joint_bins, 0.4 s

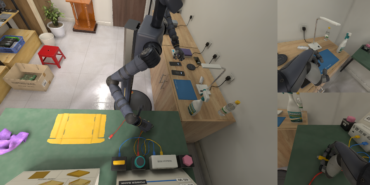R joints -46 12 58 109 84 -68 -28, 184 -472 8, 13 44 -89, 96 -29 0, 2, tips 18 34 107, 19 57 109, 7 44 63, -10 41 57, -22 41 52. L joints 58 94 -99 139 -137 4 -101, 327 179 160, -9 -76 -64, -99 11 0, 13, tips 18 -27 106, 17 -67 107, 6 -44 74, -10 -40 66, -21 -39 60. Torso joints 775. Base. Camera 86 -864 917, -3 59 -81, 96 23 13

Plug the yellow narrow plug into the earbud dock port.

133 115 131 150 114 140 182 0 127 122 133 127 134 133 128 128 128 128 129 128 128 129 126 128 128 128 128 128 128 128 35 128 128 128 128 128 128 128 128 128 128 128 128 128 128 128 128 128 128 128
